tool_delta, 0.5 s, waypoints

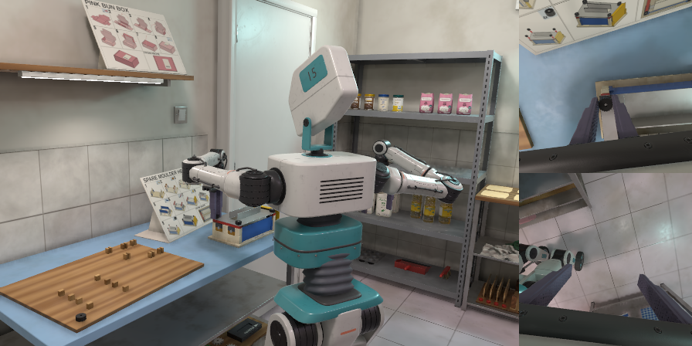R 508 463 1697, 0 100 0, 88 0 48, 128. L -173 526 1744, 0 100 0, 55 0 84, 26. Base. Camera 635, 1 19 98, 100 -3 0

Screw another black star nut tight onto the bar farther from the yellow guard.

R500500500 L499501499500500616487 B500500500
